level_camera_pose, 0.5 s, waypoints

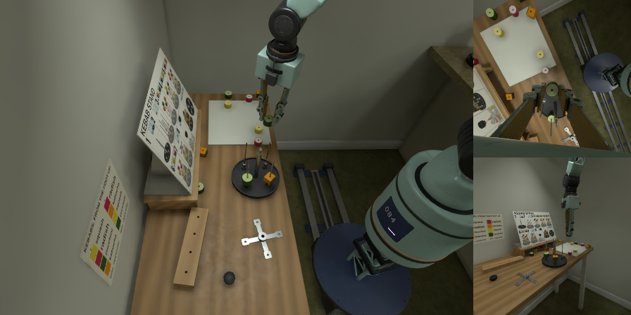R 148 657 745, -1 100 2, 87 1 -49, 35. Base. Camera 874, 4 77 64, 100 -5 0
R537664436499600502587501451035 B500500500

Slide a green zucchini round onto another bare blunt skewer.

R538664417500600500577500436000
